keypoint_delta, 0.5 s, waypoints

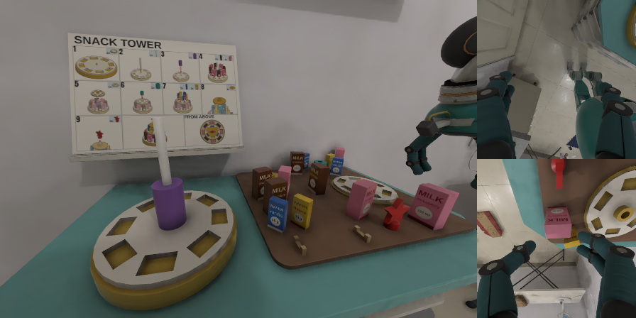R 429 129 301, 26 97 5, -22 0 98, 63, tips 0 -41 145, 12 39 147, -12 39 146. L -384 -60 -111, 0 100 0, 82 0 57, 126, tips 0 75 145, 12 -74 147, -12 -74 147. Base. Head -35 18. Camera 263, 0 31 95, 100 0 0

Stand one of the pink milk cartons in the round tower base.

R498535499498500505503500492t500504500i500497500m500497500 L500500500 B500500500 E501500
